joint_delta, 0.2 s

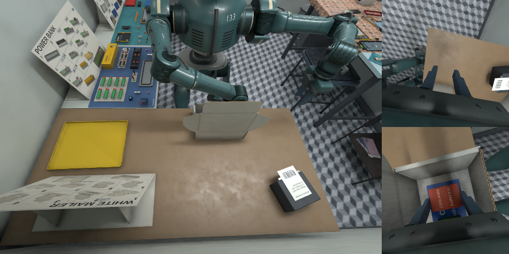R joints 92 -4 -113 86 -86 92 -1, 380 2 40, 0 -42 -91, -100 0 0, 70. L joints 107 79 -95 116 -81 99 -53, 371 362 201, 0 -2 -100, 100 -1 0, 38. Torso joints 362. Base. Camera 821 -134 726, -51 5 -86, 4 100 4

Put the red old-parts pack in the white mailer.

R500500500500500500500511
